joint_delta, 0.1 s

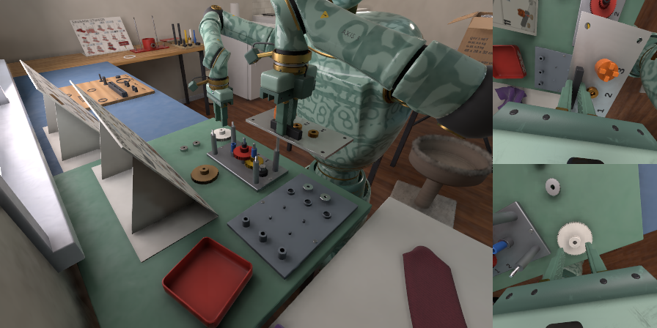R joints 135 51 -121 127 -106 87 -135, 440 -220 66, 1 0 -100, -2 -100 0, 40. L joints 121 38 -78 109 159 -135 -136, 474 158 213, 0 0 -100, -99 -16 -1, 12. Torso joints 183. Base. Camera 791 510 461, -43 -68 -59, -84 54 -1

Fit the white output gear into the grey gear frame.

R476497492500480480516500 L502500499497505499500488 B500500500
